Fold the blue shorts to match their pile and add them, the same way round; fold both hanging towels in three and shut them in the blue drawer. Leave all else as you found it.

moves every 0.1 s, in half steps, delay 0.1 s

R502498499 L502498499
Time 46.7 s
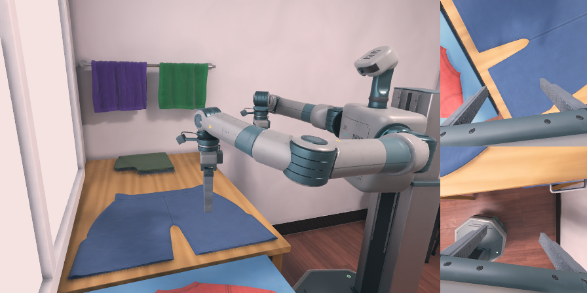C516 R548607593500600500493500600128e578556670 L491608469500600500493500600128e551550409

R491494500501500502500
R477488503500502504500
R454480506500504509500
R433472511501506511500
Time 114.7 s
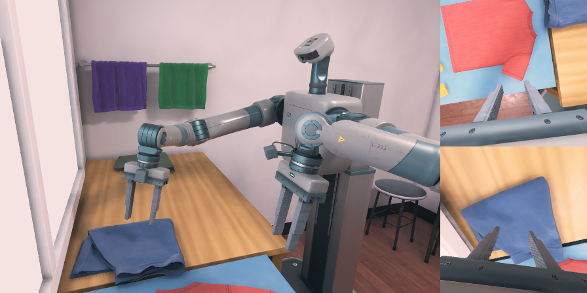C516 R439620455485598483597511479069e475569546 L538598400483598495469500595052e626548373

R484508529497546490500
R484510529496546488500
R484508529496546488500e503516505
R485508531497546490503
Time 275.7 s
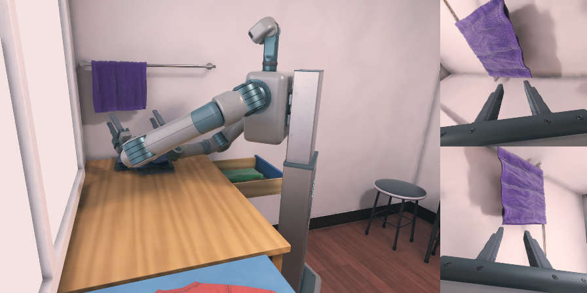C516 R410570643450442564536419455050e503610660 L362571616445442560460581542050e430576504

R471494513 L450498551e486494580
R474494511502500499500 L453498548500500500500
R480494509 L462496540
R483496507501502502500 L471496531500500500500
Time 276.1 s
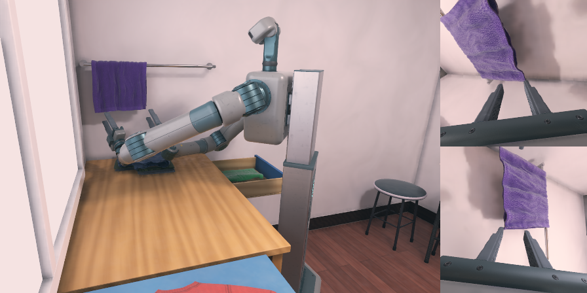C516 R405569645450442564536419454050e500608659 L354572624445441560460581543050e428576517

L484496517
L493496508
R501498502500500500500
hold
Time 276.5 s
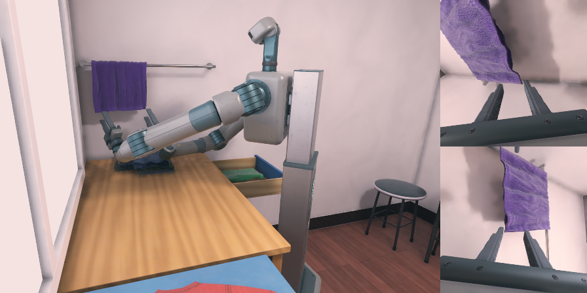C516 R402569646451441564536419453050e499607658 L348571628445441560460581543050e428575523

hold
R499496507 L499496507
R495494512 L495494512501502502500
R490490519503502501500 L490492519502502504500
R486490525504502503500 L486490525504504503500
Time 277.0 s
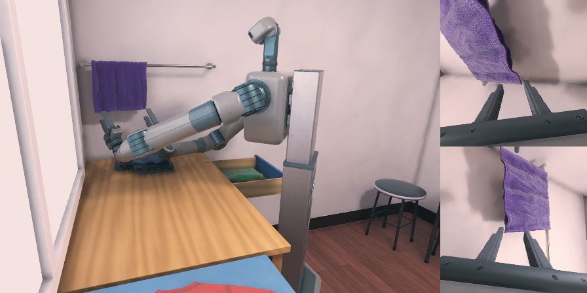C516 R401569646451441564536419453050e499607659 L348571629445441560460581544050e428575524

R482488530505502504500 L482488530504504503500
R480486531505502504500 L481486533504504503500
R478486532504502503500 L479486534505504504500
R478486532504502503500 L478486532505504504500
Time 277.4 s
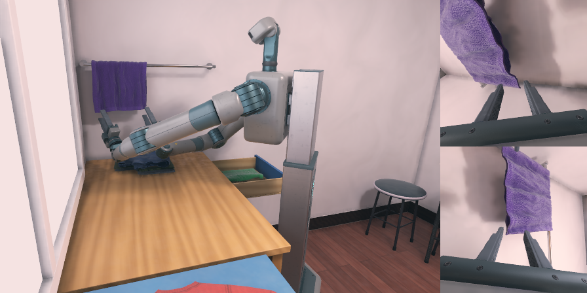C516 R398567651453439563537421451050e497605660 L345570634448439560460579546050e428575533

R480484531504502503500 L480482531
R483480527504502503500 L480478526504502503500
R489474517 L489472517
R495468507 L497468506
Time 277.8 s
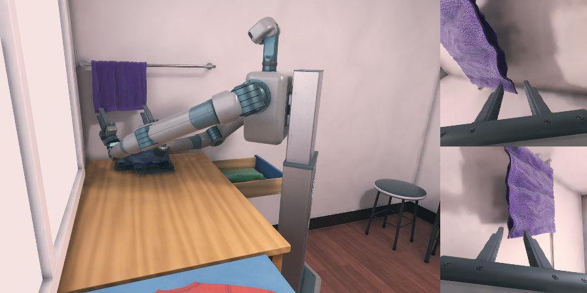C516 R394565656455436563537423448050e495602662 L340567639451436559459577549050e429574544

R500468500e488484507 L501468497500500500500
R503472496 L503472496
R501482497 L503480496
hold
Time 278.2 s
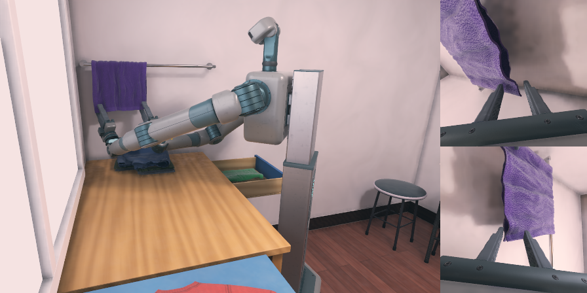C516 R393560656455436562537423448050e494600663 L339563640451436559459577550050e428572545

hold
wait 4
R504498498
hold
hold
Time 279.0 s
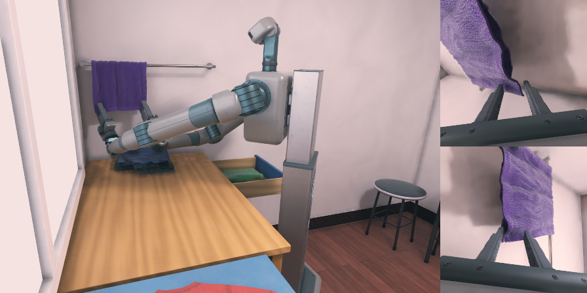C516 R393559656455436562537423448050e493599663 L339562639451436559459577550050e428571544

hold
hold
R503496501500500500491 L505496497500500500490
R503494501500500500481 L505494497500500500480
L505492497
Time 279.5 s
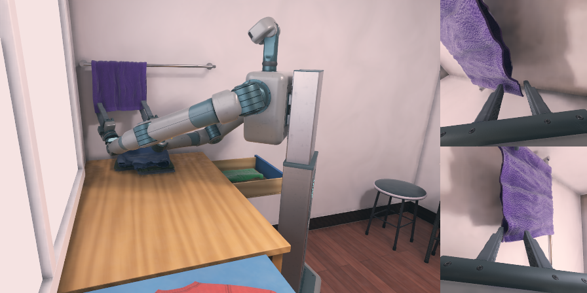C516 R393559656455436562537423448050e493599663 L339562639451436559459577550041e428571544

R504492500500500500471 L504492498500500500490
L504492498
R504494500500500500490 L504492498500500500490
R502494499
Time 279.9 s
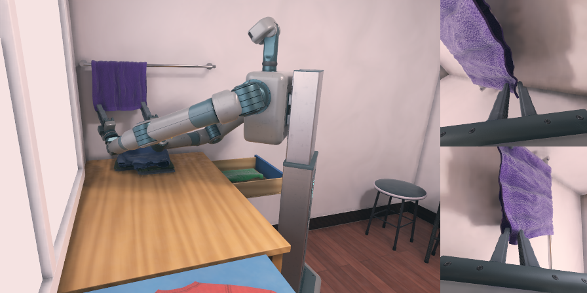C516 R393559656455436562537423448021e493599663 L339561639451436559459577550020e428571543

R502494499500500500494 L504492498500500500495
R504492498500500500494 L504492498500500500495
hold
R504494500 L506494499
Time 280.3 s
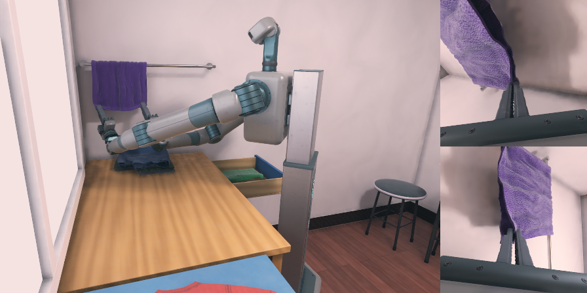C516 R393558656455436562537423448007e493599663 L339560639451436559459577550003e427571542

hold
hold
hold
hold
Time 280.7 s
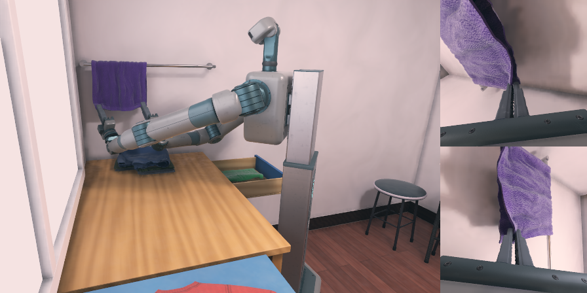C516 R393558656455436562537423448007e493599663 L340560639451436559459577550003e427570541

hold
R508494489497498499500 L507492487496500497500
R515490476494496497500 L513484473493500495500
R521484462489494492500 L518476457488500490500
R525482453485492488500 L524472447485500488500
R529478448481490485500 L526468443481500485500
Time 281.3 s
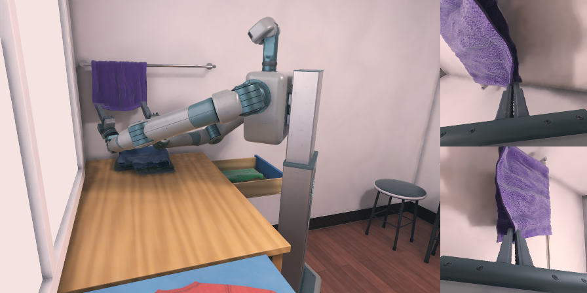C516 R395557653452439563536421451007e494600663 L341559635449439561461579547003e425569532

R531476447480490483500 L528464442478500484500e493448372
R532470449477490483500 L527460445475502482500
R531466452476490481500 L527460447474502480500
R530464455475490479500 L527460452474502480500
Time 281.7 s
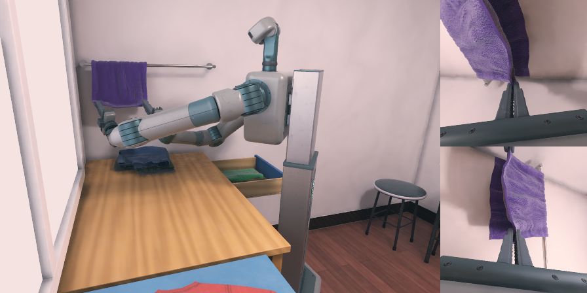C516 R399553644443452567531412463005e495603659 L344553625443452567469588537003e424561510

R529462457477490478500e487496462 L526462455474502480500
R527464461477490478500 L524462460476502481500
R527466465478492480500 L522466464476502481500
R524470469483494484500 L520470469480502483500
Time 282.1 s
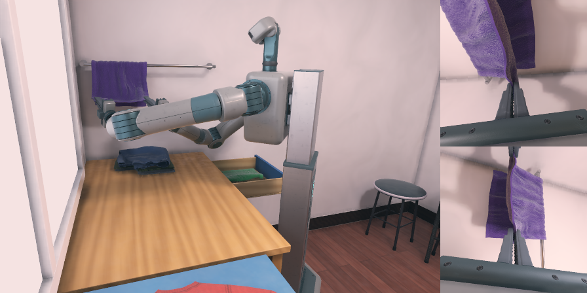C516 R403547636434469569521405477005e493603652 L347547617439469573480595523003e425550493

R520476474486494487500 L517474473485502488500
R514484484 L514482484
L508490494495500496500
hold
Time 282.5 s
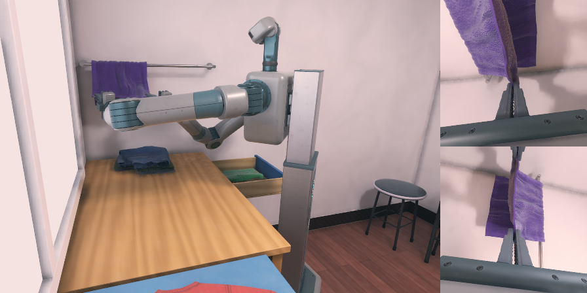C516 R406543632430480569514402486005e491602646 L350543613438481576487598515003e426540485

hold
hold
R504496500
hold
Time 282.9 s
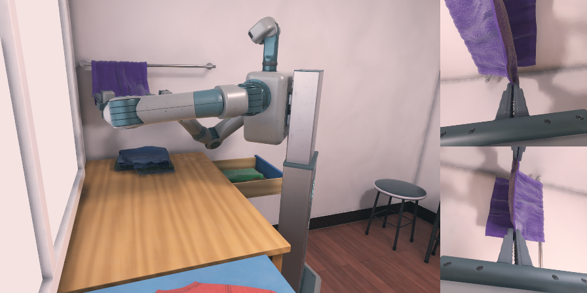C516 R406543631429482568513402487005e491602646 L350543612437482576489598514003e426539484

hold
hold
L502496504
hold
hold
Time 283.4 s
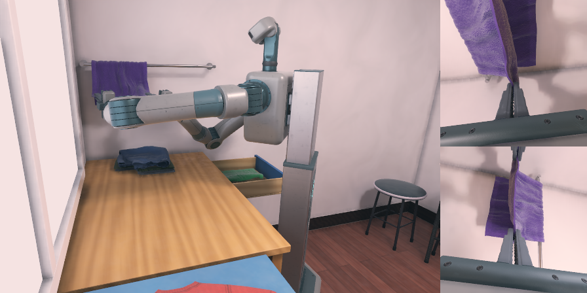C516 R406543631429481568513402487005e491602646 L350543612437482576489598514003e426539484

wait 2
R503494501 L504496500
R503488501e497488499 L504488500e499492503
R503476501e497476499 L503478501e499480503
R505464502e499464498 L504462503e498466505
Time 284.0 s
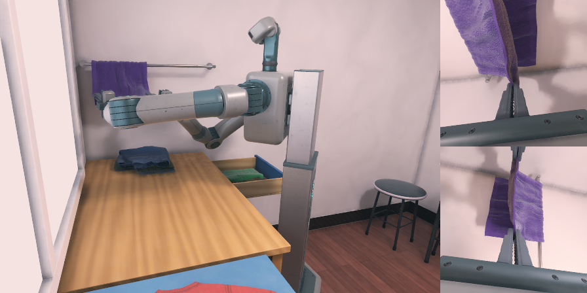C516 R406542631429481568513402487005e491601646 L350543612437482576489598514003e426539484

R505452502e499454498 L504452503e498456505
R505442502497500499500e496446497 L505440502e499448503
R504434503e494440497 L504432500e499442503
R503436501e495440498 L503434501e499444503
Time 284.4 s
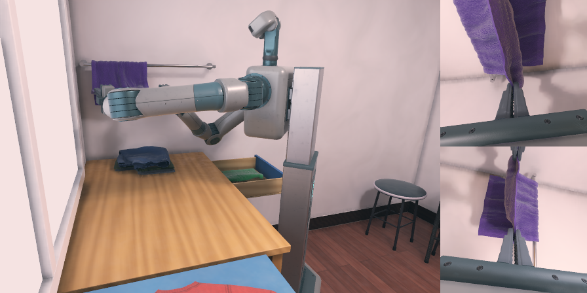C516 R407535631429482568513402487005e490594646 L350536612437482576489598514003e426531485

R503440501500500500500e497444499 L503440501e499446503
R503444501e500446500 L504444503e497450504
R504444503e500446500 L504444503e497450504
R504446503e500446500 L504444503e497450504
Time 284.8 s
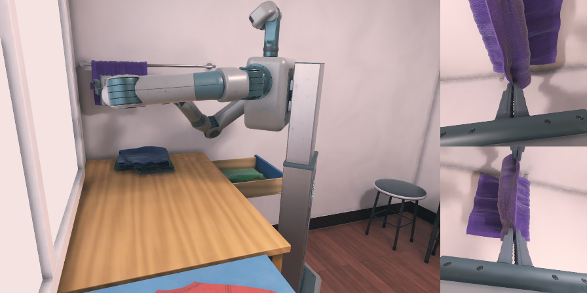C516 R406525631429482569513402488005e490585645 L350525612437482576489598514003e426522484

R505446502e500446500 L504444503e499450503
R503444501e500446500 L503442501e499450503
R503446501e500446500 L503444501e499450503
R503444501e500446500 L504444500e499450503
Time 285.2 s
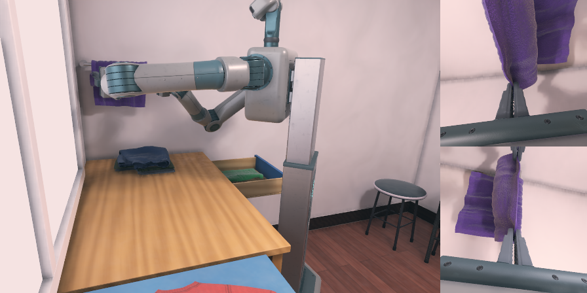C516 R407516631429482569513402488005e490576645 L350516612437482576489598514003e426513484

R505446502e500446500 L505444502e499450503
R505444502e500446500 L505444502e497450504
R504446503e500446500 L504444503e498450505
R503444501e500446500 L504444503e498450505
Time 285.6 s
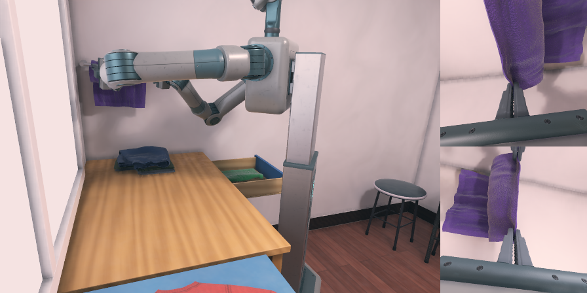C516 R406508631429482569513402488005e490567645 L350508612437482576489598514003e426504484

R503444501e499444498 L504442503e498448505
R503444501e500444500 L503444501e499448503
R505444502e500444500 L504444500e499448503
R505448502e501446502 L504448500e499452503
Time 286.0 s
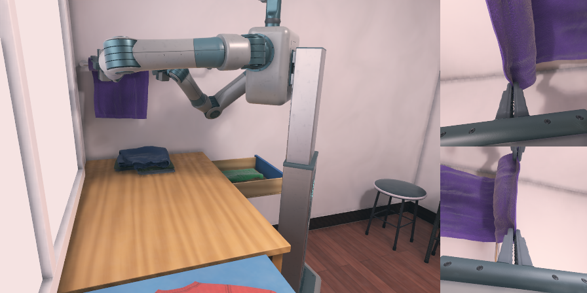C516 R406499631429482569513402488005e490558645 L350499612437482576489598514003e426495484

R505456502e504452503 L505456502e498458505
R503470501e503466501 L504468503e498472505
R503484501e503480501 Le498486505
hold
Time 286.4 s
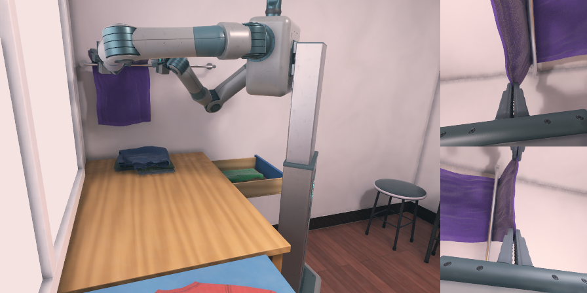C516 R407491631429482569513402488005e491550646 L350492612437482576489598514003e426487484

hold
hold
hold
hold
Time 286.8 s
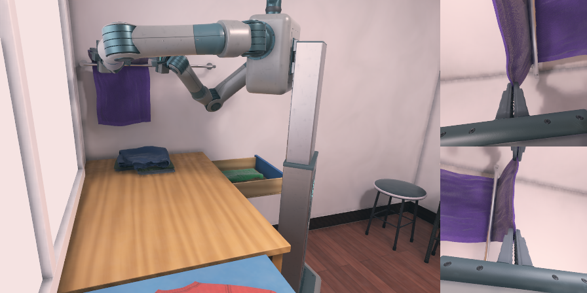C516 R406491631429482569513402488005e491549646 L350491612437482576489598514003e426486485

B499500501
B492503505
L504496500 B481507513
B468511522
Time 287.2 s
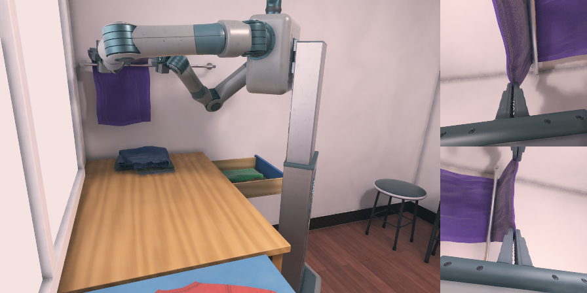C516 R406491630429482568513402488005e491549644 L350491611437483576489598513003e428486483

B457515529
B448518535
R509494495 B442519539
B440520541
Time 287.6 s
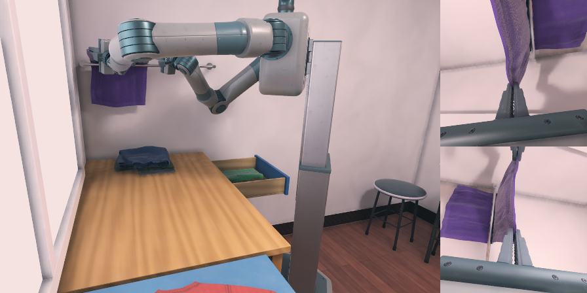C516 R417490604424482562514402489005e499549626 L362490580431482570488598513003e450486459

B441519540
B446518537
B453515533
B462513526
